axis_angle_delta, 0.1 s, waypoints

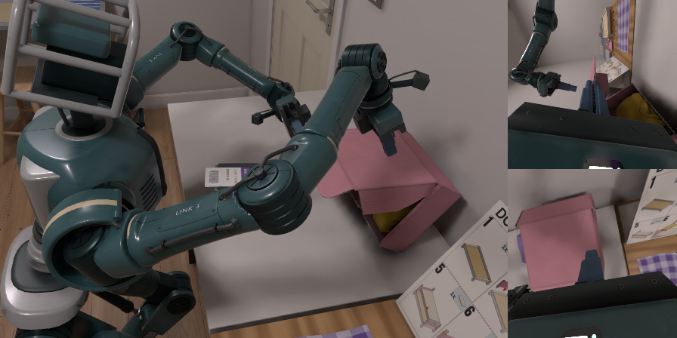R 601 -117 299, 43 -1 -90, 1 -100 1, 0. L 498 78 201, 1 -100 0, 38 0 -92, 2. Base. Camera 154 -796 830, 20 77 -61, 97 -22 3

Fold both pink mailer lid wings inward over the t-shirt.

right position: -0.1 0.0 -0.1; rotation: -0.15 -0.99 -0.02 0.4; gripper: 0.1
left position: -0.9 0.0 0.3; rotation: -0.46 -0.82 0.35 1.0; gripper: 0.0
base: 0.0 0.0 0.0
